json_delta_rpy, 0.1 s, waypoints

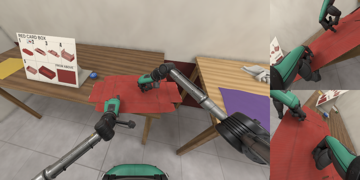R 551 -53 822, 1 -2 -100, 42 91 -2, 0, tips 21 44 80, 17 47 124, 6 43 75, -10 40 66, -23 39 60. L 452 98 793, 45 0 -89, -89 1 -45, 28, tips 16 -17 107, 16 -77 107, 6 -43 74, -10 -40 66, -21 -39 60. Base. Head 0 42. Camera 131 0 1306, 66 0 -75, 0 -100 0

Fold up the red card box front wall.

{"right": {"position": {"x": -14.1, "y": 28.9, "z": -4.0}, "rotation": {"roll": 0.0, "pitch": 0.5, "yaw": 10.7}, "thumb": {"thumb_x": 0.0, "thumb_y": 0.1, "thumb_z": -0.2}, "index": {"index_x": 0.1, "index_y": 0.0, "index_z": 0.0}, "middle": {"middle_x": 0.0, "middle_y": 0.0, "middle_z": 1.0}, "ring": {"ring_x": 0.0, "ring_y": -0.2, "ring_z": 0.4}, "little": {"little_x": 0.2, "little_y": -0.1, "little_z": 0.7}}, "left": {"position": {"x": 0.0, "y": 0.0, "z": -0.1}, "thumb": {"thumb_x": 0.2, "thumb_y": 0.9, "thumb_z": -0.4}, "index": {"index_x": -0.1, "index_y": -0.1, "index_z": 0.2}, "middle": {"middle_x": 0.0, "middle_y": 0.1, "middle_z": 0.0}, "ring": {"ring_x": -0.2, "ring_y": -0.1, "ring_z": 0.2}, "little": {"little_x": 0.3, "little_y": 0.1, "little_z": 0.1}}, "base": {"forward": -0.1, "left": -0.1, "turn_left": 0.0}, "head": {"pan": -0.1, "tilt": 0.0}}
